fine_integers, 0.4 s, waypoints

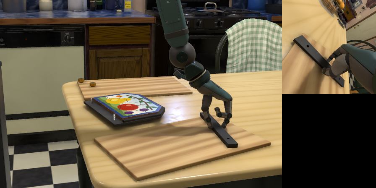R 649 -54 775, 2 -18 -98, 99 13 -1, 13, tips 16 27 124, 16 68 125, 6 44 72. Base. Camera 409 -1138 1198, 1 96 -29, 100 0 2
64948,-5403,77535,19786,22622,-1828,1327,1584,2750,12364,1612,6779,12463,632,4374,7223,0,0,0

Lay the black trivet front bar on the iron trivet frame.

64955,-5402,77125,19788,22583,-1831,1866,1490,2538,12462,1501,6931,12546,629,4381,7414,-1,0,4
